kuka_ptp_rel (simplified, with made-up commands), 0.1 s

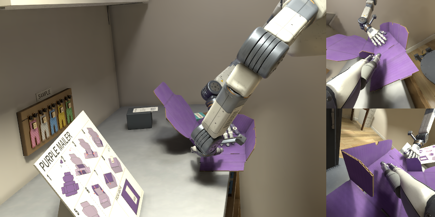R joints 37 38 -78 92 -93 51 113, 360 -77 785, -7 2 -100, -26 97 4, 30, tips 55 104 74, 26 143 97, 5 155 100, -18 145 98, -40 123 85. L joints 57 60 -112 88 -16 28 55, 390 241 791, 4 -23 -97, -16 96 -23, 31, tips 55 -104 75, 26 -143 97, 4 -155 100, -18 -145 98, -40 -122 85. Torso joints 816. Base. Camera 248 1558 1335, 21 -95 -23, -98 -19 -8

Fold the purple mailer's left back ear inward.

R: PTP_REL {A1 0.00, A2 0.03, A3 -0.03, A4 0.11, A5 -0.10, A6 -0.03, A7 0.12}
R: GRIP(15.2)
R: SET_middle({middle_x 0.0, middle_y -1.4, middle_z 1.3})
L: PTP_REL {A1 -0.13, A2 -0.17, A3 -0.08, A4 2.53, A5 -0.01, A6 -3.67, A7 1.01}
L: GRIP(30.8)
